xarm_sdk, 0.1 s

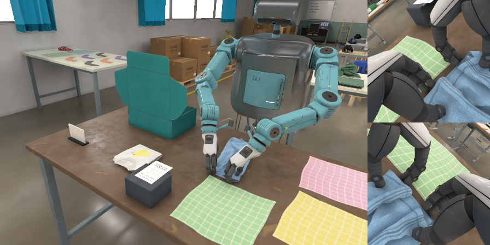R 646 -4 818, -8 17 -98, 95 31 -3, 34, tips 15 23 125, 21 71 125, 4 72 125. L 652 82 817, -5 -17 -98, -96 29 0, 34, tips 15 -22 125, 21 -71 126, 4 -71 125. Base. Camera 1418 345 1395, -76 -50 -42, -56 83 3
right.set_servo_cartesian([646.2, -4.3, 817.7, -178.3, -10.8, 107.6])
right.set_gripper_position(299)
right.move_thumb(15.3, 22.6, 124.6)
right.move_index(21.2, 71.1, 125.4)
right.move_middle(4.4, 71.6, 125.3)
left.set_servo_cartesian([651.8, 81.6, 817.4, -179.7, -10.4, -107.2])
left.set_gripper_position(299)
left.move_thumb(15.1, -22.4, 124.6)
left.move_index(20.9, -71.1, 125.6)
left.move_middle(3.8, -71.2, 125.4)
base.move(0.0, 0.0, 0.0)

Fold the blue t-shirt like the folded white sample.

right.set_servo_cartesian([645.7, -5.3, 814.0, -178.1, -10.5, 107.6])
right.set_gripper_position(308)
right.move_thumb(14.4, 21.6, 125.0)
right.move_index(21.2, 71.2, 125.4)
right.move_middle(4.4, 71.7, 125.2)
left.set_servo_cartesian([651.3, 82.4, 813.4, -180.1, -10.6, -107.0])
left.set_gripper_position(306)
left.move_thumb(14.9, -22.4, 124.3)
left.move_index(20.9, -71.1, 125.5)
left.move_middle(3.9, -71.3, 125.4)
base.move(0.0, -0.2, 0.0)
